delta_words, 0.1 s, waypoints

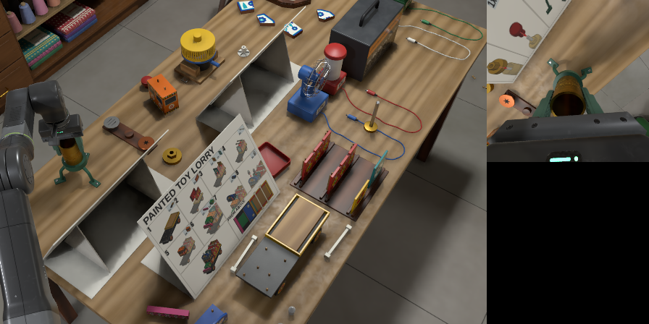R -503 1251 969, 0 100 1, -98 0 -21, 53. Base. Camera 1379, 0 80 59, 100 0 0

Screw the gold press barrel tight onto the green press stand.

R right 0 cw 29 close 5 B500500500
